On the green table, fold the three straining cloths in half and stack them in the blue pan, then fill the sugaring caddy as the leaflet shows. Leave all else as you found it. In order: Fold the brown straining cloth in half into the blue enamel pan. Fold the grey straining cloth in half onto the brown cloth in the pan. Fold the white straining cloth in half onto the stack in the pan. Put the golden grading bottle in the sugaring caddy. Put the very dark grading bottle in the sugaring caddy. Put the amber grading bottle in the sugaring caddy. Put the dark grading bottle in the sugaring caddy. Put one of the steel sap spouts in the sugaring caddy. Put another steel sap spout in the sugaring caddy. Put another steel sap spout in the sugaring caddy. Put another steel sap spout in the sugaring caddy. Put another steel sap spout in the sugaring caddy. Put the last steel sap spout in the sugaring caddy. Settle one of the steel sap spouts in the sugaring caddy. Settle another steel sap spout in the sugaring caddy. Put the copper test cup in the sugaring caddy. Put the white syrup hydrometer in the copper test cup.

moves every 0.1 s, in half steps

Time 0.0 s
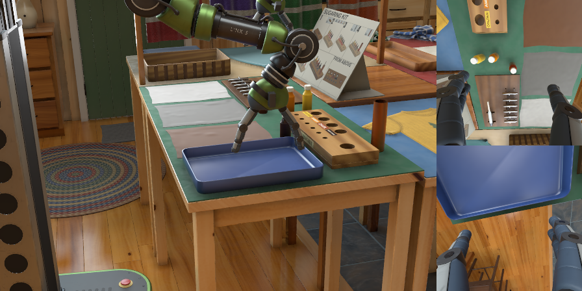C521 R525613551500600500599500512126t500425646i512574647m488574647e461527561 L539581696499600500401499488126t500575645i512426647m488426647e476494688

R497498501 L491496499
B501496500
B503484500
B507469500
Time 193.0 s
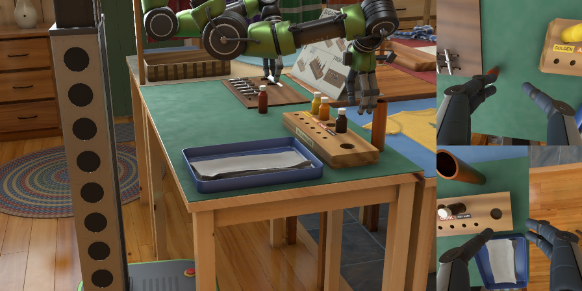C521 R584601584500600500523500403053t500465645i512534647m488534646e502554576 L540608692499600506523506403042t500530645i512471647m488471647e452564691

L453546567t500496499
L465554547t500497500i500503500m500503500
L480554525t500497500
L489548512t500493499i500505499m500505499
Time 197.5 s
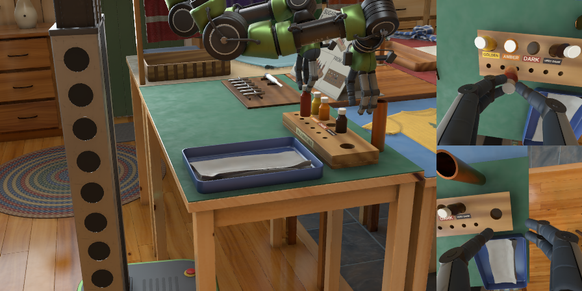C521 R584601584500600500523500403053t500465645i512534647m488534646e502554576 L562605644498600507523507403012t500517644i512488646m488487646e475560683

L578498430
L584502456
L584504480
L566512497
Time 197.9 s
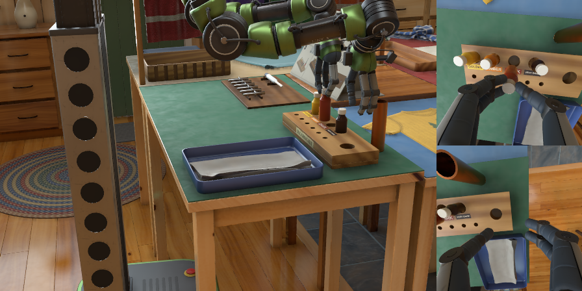C521 R584601584500600500523500403053t500465645i512534647m488534646e502554576 L575606637498600507523507403012t500517644i512488646m488487646e488554677

L541516504
L517514504
hold
L499502502
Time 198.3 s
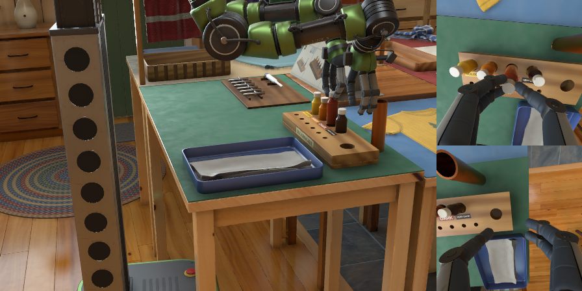C521 R584601584500600500523500403053t500465645i512534647m488534646e502554576 L579608637498600507523507403012t500517644i512488646m488487646e493551676

hold
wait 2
L499498502
L499500502
L499502502
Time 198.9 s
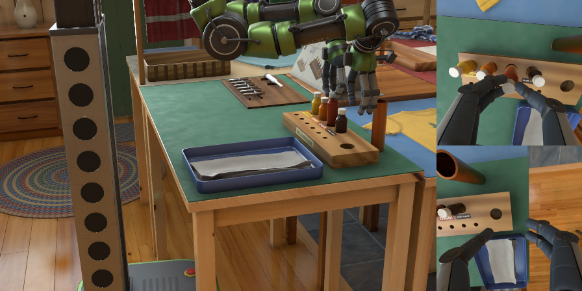C521 R584601584500600500523500403053t500465645i512534647m488534646e502554576 L579608637498600507523507403012t500517644i512488646m488487646e493551676

L499504502
L499506502
L499508502
L499512502
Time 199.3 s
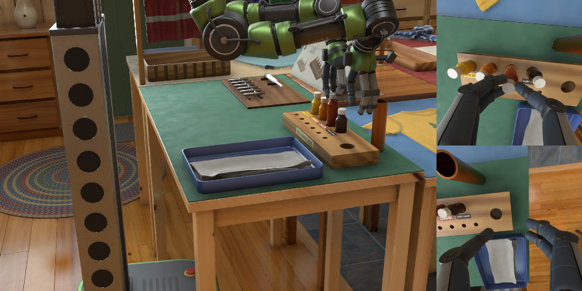C521 R584601584500600500523500403053t500465645i512534647m488534646e502554576 L579609637498600507523507403012t500517644i512488646m488487646e493551676

L499512502
L497514501
L497514501
L497514501
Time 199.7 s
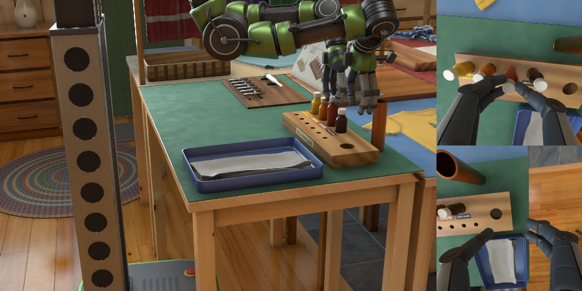C521 R584601584500600500523500403053t500465645i512534647m488534646e502554576 L579611637498600507523507403012t500517644i512488646m488487646e493551676

L497514501
L499514502
L499514502
L498514503
